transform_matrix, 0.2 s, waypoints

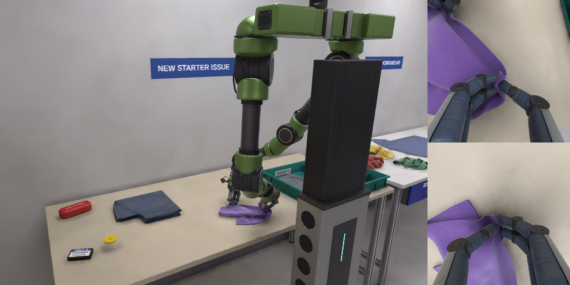R 510 1 21, 2 0 -100, 47 -88 1, 1, tips 0 -8 142, 12 11 145, -12 9 145. L 334 -90 46, 45 -24 -86, -21 -97 16, 0, tips 0 8 143, 12 -9 145, -12 -7 144. Base. Camera -768 883 815, 83 -49 -28, -51 -86 0
right matrix: 0.881 0.472 0.020 0.510 0.473 -0.881 0.000 0.001 0.018 0.010 -1.000 0.021; gripper: 0.001; thumb: 0.000 -0.008 0.142; index: 0.012 0.011 0.145; middle: -0.012 0.009 0.145
left matrix: 0.871 -0.206 0.446 0.334 -0.106 -0.965 -0.240 -0.090 0.480 0.162 -0.862 0.046; gripper: 0.000; thumb: 0.000 0.008 0.143; index: 0.012 -0.009 0.145; middle: -0.012 -0.007 0.144
base: 0.000 0.000 0.000

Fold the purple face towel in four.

right matrix: 0.907 0.417 0.050 0.518 0.418 -0.909 0.000 0.005 0.046 0.021 -0.999 0.049; gripper: 0.000; thumb: 0.000 0.005 0.136; index: 0.012 -0.002 0.140; middle: -0.012 -0.003 0.140
left matrix: 0.875 -0.218 0.431 0.335 -0.120 -0.963 -0.243 -0.080 0.468 0.161 -0.869 0.068; thumb: 0.000 -0.005 0.136; index: 0.012 0.003 0.140; middle: -0.012 0.002 0.140
base: 0.000 0.000 0.001
